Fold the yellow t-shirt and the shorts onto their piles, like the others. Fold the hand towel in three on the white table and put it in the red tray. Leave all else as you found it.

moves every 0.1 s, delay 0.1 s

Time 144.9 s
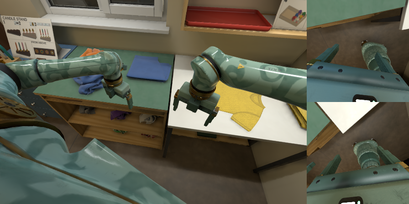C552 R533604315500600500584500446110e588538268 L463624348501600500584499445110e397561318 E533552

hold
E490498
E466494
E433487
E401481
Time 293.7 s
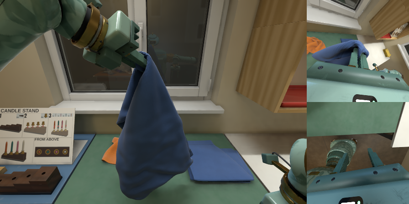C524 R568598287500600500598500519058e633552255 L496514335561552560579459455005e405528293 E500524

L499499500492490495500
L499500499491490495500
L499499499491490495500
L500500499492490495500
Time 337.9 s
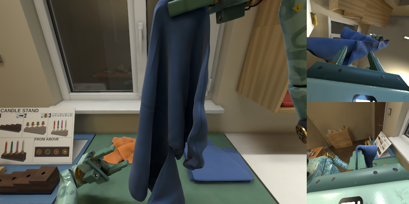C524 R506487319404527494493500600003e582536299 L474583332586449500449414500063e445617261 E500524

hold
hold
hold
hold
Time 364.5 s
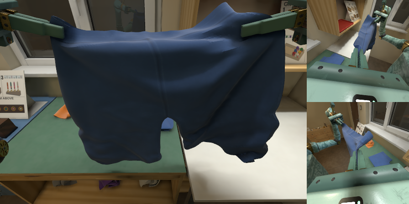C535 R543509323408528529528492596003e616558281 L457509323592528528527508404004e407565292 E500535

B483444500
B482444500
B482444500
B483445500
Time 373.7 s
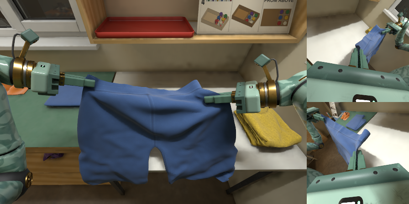C545 R541573325420547537552525582003e613591254 L457560329581546536551476417004e407596272 E500546

B526500500
B524500500
B522500500
B520500500
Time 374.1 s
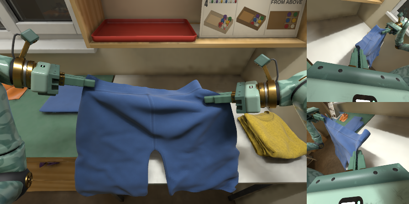C545 R541573324420547537552525582003e613591252 L457560329581546536551476417004e407596270 E500546

B518500500
B516500500
B513500500
B510500500
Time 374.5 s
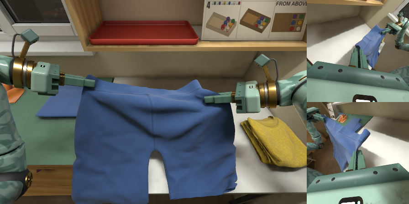C545 R541573324420547537552525582003e613591253 L457560329581546536551476417004e407596271 E500546

B507500500
B504500500
hold
hold
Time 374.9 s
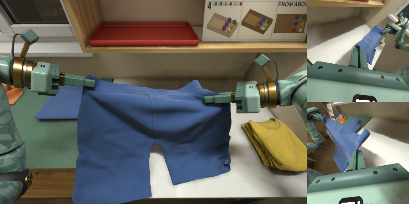C545 R541573324420547537552525582003e613591253 L457560329581546536551476417004e407596271 E500546

R500499499 L500499499
R500500500 L500501500
R500503501499501499500 L500504502499499500500
R501507501497502499500 L500507503498498500500
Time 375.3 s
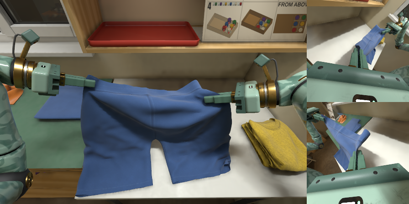C545 R541573325420547537553525581003e613591254 L457560329581546536551476417004e408596272 E500546

R501511502496502499500 L500512505496498501500
R501515504495503499500 L499517508495497501500
R501518506494504499500 L499521510494496501500e508506497
R501520506494505499500 L500522511493495501500e510507498
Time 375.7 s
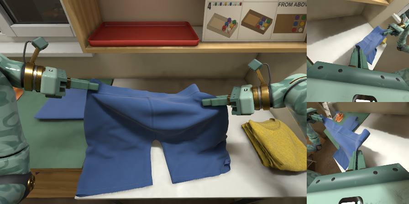C545 R541579326422550537556529578003e613591253 L457566333579549536554471421004e409598270 E500546

R501521506494505499500 L500523511493495501500e510506498
R501521506493505499500 L500523511493495501500e509505497
R501521507493504499500 L500523511493495501500e509505498
R501520507493504499500 L499523511494495502500e509504499
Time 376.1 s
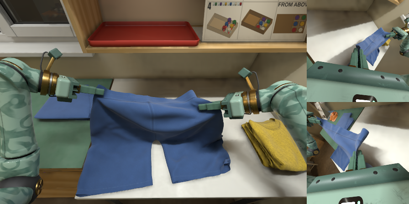C545 R541588329425555537561536571003e611593252 L458576338576554536559464428004e413601269 E500546

R501521508493505499500 L499523511494496502500e509504500
R501520508494505498500 L500523511494496501500
R501520508494504498500 L500523511493495501500
R501520508494504499500e491506502 L500523512493495501500
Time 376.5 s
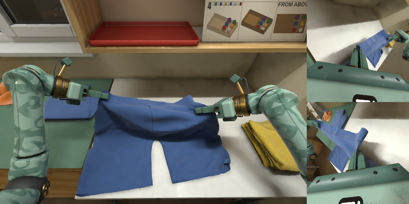C545 R541597333428559536566541563003e609595253 L458587343573558535564458436004e417603269 E500546

R501520509494505499500e490507502 L499523512494496501500
R501520509494505499500e492505504 L499523511494496501500
R500520509494504499500 L499523511494495502500
R500520510494504499500 L500522512494495502500e511501503
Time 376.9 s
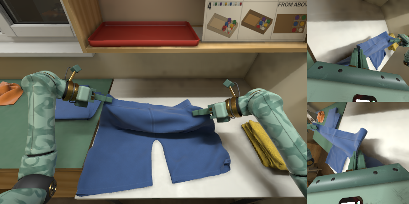C545 R541607337431564535570547554003e604598255 L458598349570563534569453445004e422604270 E500546

R501519510494505498500 L500522512494496501500e512500504
R501519510494505498500 L499522512494496501500e510499504
R500518510494504499500 L499522512494495502500e509499505
R500517510494504499500 L499521512494495502500
